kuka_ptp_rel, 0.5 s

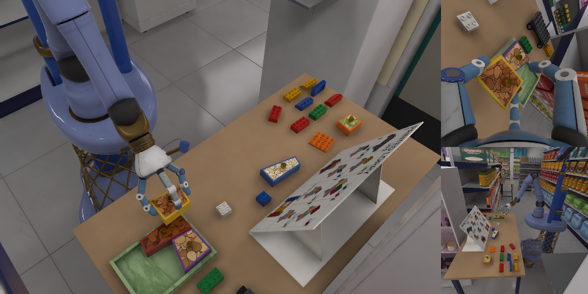R joints 9 15 17 140 13 -21 47, 528 52 127, 71 7 -70, 42 -84 34, 81, tips 0 -55 147, 31 18 145, -48 28 146. Torso joints 463. Base. Camera 946 -70 873, -53 33 -78, 52 85 0

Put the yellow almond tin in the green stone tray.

PTP_REL {A1 -21.37, A2 6.58, A3 -16.19, A4 -12.23, A5 60.73, A6 -8.17, A7 -27.70}
GRIP(66.1)
